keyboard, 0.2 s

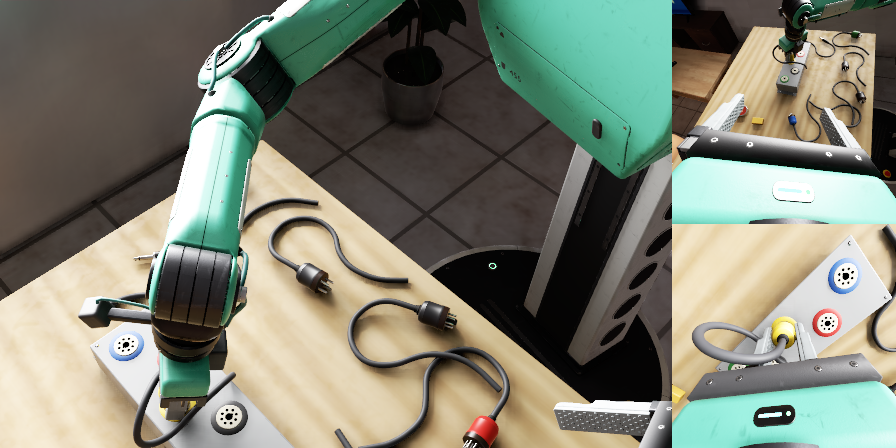R -186 804 415, -24 97 -5, -17 0 99, 31. L 151 546 224, -75 57 34, 56 27 78, 110. Camera 879, 0 77 64, 100 0 0

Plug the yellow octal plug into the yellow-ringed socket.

R> f3 w1 x30
